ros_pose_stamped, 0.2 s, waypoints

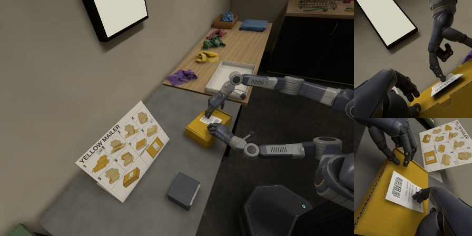R 643 -18 94, 14 -6 -99, 25 97 -3, 96, tips 15 -12 123, 24 106 124, 6 107 126, -10 40 66, -22 39 59. L 574 114 95, 79 0 -61, -61 0 -79, 9, tips 15 -37 124, 23 -61 125, 6 -61 125, -10 -40 66, -21 -39 60. Base. Camera 264 634 834, 52 -46 -72, -72 -69 -8
right_pose: {position: {x: 0.6428, y: -0.0181, z: 0.0939}, orientation: {x: 0.123, y: 0.989, z: -0.022, w: 0.074}}
right_gripper: {position: 0.0960}
right_thumb: {thumb_x: 0.0149, thumb_y: -0.0121, thumb_z: 0.1228}
right_index: {index_x: 0.0236, index_y: 0.1059, index_z: 0.1239}
right_middle: {middle_x: 0.0060, middle_y: 0.1068, middle_z: 0.1255}
right_ring: {ring_x: -0.0102, ring_y: 0.0402, ring_z: 0.0660}
right_little: {little_x: -0.0217, little_y: 0.0394, little_z: 0.0592}
left_pose: {position: {x: 0.5741, y: 0.1144, z: 0.0954}, orientation: {x: -0.635, y: 0.635, z: -0.312, w: 0.312}}
left_gripper: {position: 0.0094}
left_thumb: {thumb_x: 0.0150, thumb_y: -0.0365, thumb_z: 0.1236}
left_index: {index_x: 0.0233, index_y: -0.0611, index_z: 0.1253}
left_middle: {middle_x: 0.0061, middle_y: -0.0607, middle_z: 0.1247}
left_ring: {ring_x: -0.0099, ring_y: -0.0403, ring_z: 0.0662}
left_little: {little_x: -0.0215, little_y: -0.0394, little_z: 0.0597}
base: {forward: 0.0000, left: 0.0000, turn_left: 0.000}

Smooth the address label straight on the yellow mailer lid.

right_pose: {position: {x: 0.6417, y: -0.0202, z: 0.0836}, orientation: {x: 0.125, y: 0.989, z: -0.041, w: 0.064}}
right_thumb: {thumb_x: 0.0149, thumb_y: -0.0126, thumb_z: 0.1227}
right_index: {index_x: 0.0238, index_y: 0.1050, index_z: 0.1245}
right_middle: {middle_x: 0.0062, middle_y: 0.1057, middle_z: 0.1271}
right_ring: {ring_x: -0.0103, ring_y: 0.0400, ring_z: 0.0659}
right_little: {little_x: -0.0217, little_y: 0.0396, little_z: 0.0592}
left_pose: {position: {x: 0.5761, y: 0.1142, z: 0.0909}, orientation: {x: -0.636, y: 0.636, z: -0.309, w: 0.310}}
left_gripper: {position: 0.0157}
left_thumb: {thumb_x: 0.0148, thumb_y: -0.0306, thumb_z: 0.1244}
left_middle: {middle_x: 0.0059, middle_y: -0.0600, middle_z: 0.1245}
left_ring: {ring_x: -0.0100, ring_y: -0.0404, ring_z: 0.0656}
left_little: {little_x: -0.0213, little_y: -0.0393, little_z: 0.0597}
base: {forward: 0.0000, left: -0.0001, turn_left: 0.000}
